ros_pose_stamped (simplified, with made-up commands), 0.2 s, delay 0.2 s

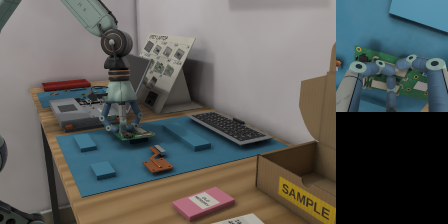R 363 -322 24, -4 -13 -99, 23 96 -14, 11, tips 0 -3 129, 17 6 132, -18 8 132. Base. Camera 99 -1183 345, 41 87 -28, 90 -43 -2
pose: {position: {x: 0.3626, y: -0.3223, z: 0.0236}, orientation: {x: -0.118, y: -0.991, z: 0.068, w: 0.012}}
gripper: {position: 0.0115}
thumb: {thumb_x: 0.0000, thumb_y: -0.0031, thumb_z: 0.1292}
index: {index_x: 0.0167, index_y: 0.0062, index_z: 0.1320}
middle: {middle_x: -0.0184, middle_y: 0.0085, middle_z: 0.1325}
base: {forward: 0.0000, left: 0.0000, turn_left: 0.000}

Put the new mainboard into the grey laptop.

pose: {position: {x: 0.3626, y: -0.3223, z: 0.0312}, orientation: {x: -0.118, y: -0.991, z: 0.068, w: 0.012}}
gripper: {position: 0.0000}
thumb: {thumb_x: 0.0000, thumb_y: -0.0036, thumb_z: 0.1299}
index: {index_x: 0.0092, index_y: 0.0055, index_z: 0.1284}
middle: {middle_x: -0.0103, middle_y: 0.0067, middle_z: 0.1284}
base: {forward: 0.0001, left: -0.0001, turn_left: 0.000}
